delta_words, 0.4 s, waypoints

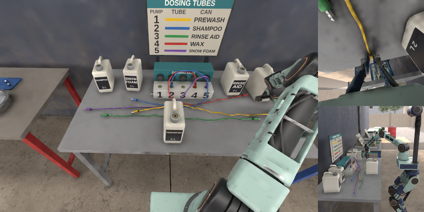R 677 646 522, 58 81 2, -2 -1 100, 14. Base. Camera 1451, 0 75 66, 100 0 0

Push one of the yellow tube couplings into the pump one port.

R left 6 up 15 tipaway 0 close 14
